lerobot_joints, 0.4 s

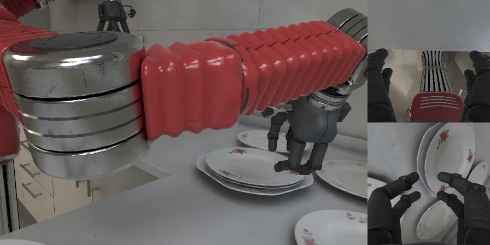R joints -43 79 62 87 -68 85 119, 421 -595 939, 36 43 -83, 53 64 56, 29, tips 19 -22 147, 18 22 146, -18 22 146, -18 -23 147. L joints 128 25 -93 94 -60 98 -19, 467 67 1111, 0 0 -100, 0 -100 0, 126, tips 18 74 147, 18 -74 147, -18 -74 147, -18 74 147. Torso joints 347. Camera -79 -808 1120, 70 67 -24, 70 -71 5
{"right_j1.pos": -43.3, "right_j2.pos": 79.4, "right_j3.pos": 62.0, "right_j4.pos": 86.8, "right_j5.pos": -67.7, "right_j6.pos": 84.8, "right_j7.pos": 118.7, "right_grip.pos": 23, "right_thumb_x.pos": 18.7, "right_thumb_y.pos": -22.4, "right_thumb_z.pos": 146.8, "right_index_x.pos": 18.4, "right_index_y.pos": 22.3, "right_index_z.pos": 146.4, "right_middle_x.pos": -18.4, "right_middle_y.pos": 21.8, "right_middle_z.pos": 146.4, "right_ring_x.pos": -18.4, "right_ring_y.pos": -22.7, "right_ring_z.pos": 146.7, "left_j1.pos": 128.3, "left_j2.pos": 24.6, "left_j3.pos": -93.0, "left_j4.pos": 94.1, "left_j5.pos": -60.4, "left_j6.pos": 98.0, "left_j7.pos": -19.1, "left_grip.pos": 100, "left_thumb_x.pos": 18.4, "left_thumb_y.pos": 74.0, "left_thumb_z.pos": 146.6, "left_index_x.pos": 18.4, "left_index_y.pos": -74.0, "left_index_z.pos": 146.6, "left_middle_x.pos": -18.4, "left_middle_y.pos": -74.0, "left_middle_z.pos": 146.6, "left_ring_x.pos": -18.4, "left_ring_y.pos": 74.1, "left_ring_z.pos": 146.5, "t1.pos": 347.3}

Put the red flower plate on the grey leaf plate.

{"right_j1.pos": -41.7, "right_j2.pos": 79.1, "right_j3.pos": 65.0, "right_j4.pos": 85.1, "right_j5.pos": -68.4, "right_j6.pos": 89.6, "right_j7.pos": 118.8, "right_grip.pos": 31, "right_thumb_x.pos": 18.7, "right_thumb_y.pos": -29.4, "right_thumb_z.pos": 146.8, "right_index_x.pos": 18.4, "right_index_y.pos": 29.3, "right_index_z.pos": 146.4, "right_middle_x.pos": -18.4, "right_middle_y.pos": 28.8, "right_middle_z.pos": 146.4, "right_ring_x.pos": -18.4, "right_ring_y.pos": -29.7, "right_ring_z.pos": 146.7, "left_j1.pos": 128.3, "left_j2.pos": 24.6, "left_j3.pos": -93.0, "left_j4.pos": 94.2, "left_j5.pos": -60.4, "left_j6.pos": 98.0, "left_j7.pos": -19.0, "left_grip.pos": 100, "left_thumb_x.pos": 18.4, "left_thumb_y.pos": 74.0, "left_thumb_z.pos": 146.6, "left_index_x.pos": 18.4, "left_index_y.pos": -74.0, "left_index_z.pos": 146.6, "left_middle_x.pos": -18.4, "left_middle_y.pos": -74.0, "left_middle_z.pos": 146.6, "left_ring_x.pos": -18.4, "left_ring_y.pos": 74.1, "left_ring_z.pos": 146.5, "t1.pos": 347.3}
